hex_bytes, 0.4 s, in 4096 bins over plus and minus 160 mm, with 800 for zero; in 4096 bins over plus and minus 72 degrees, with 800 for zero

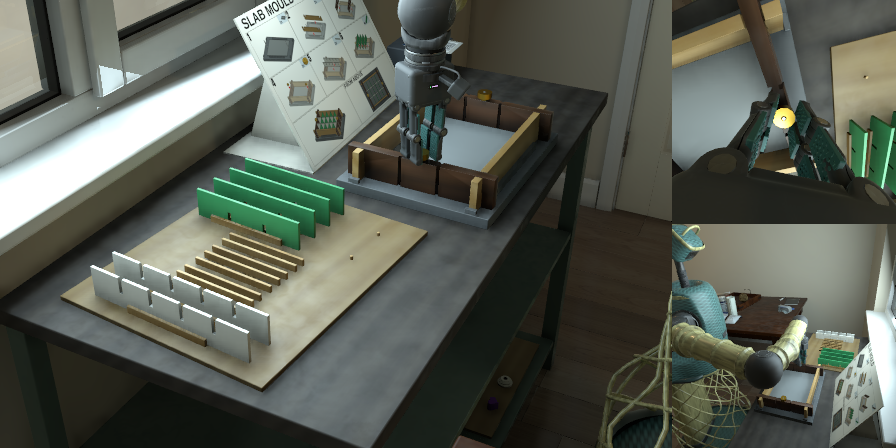R 140 653 1317, 1 100 0, -89 1 -46, 24. Camera 754, 0 52 85, 100 0 0

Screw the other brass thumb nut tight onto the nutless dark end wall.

7FC7F77FB7F6803BE7DE6
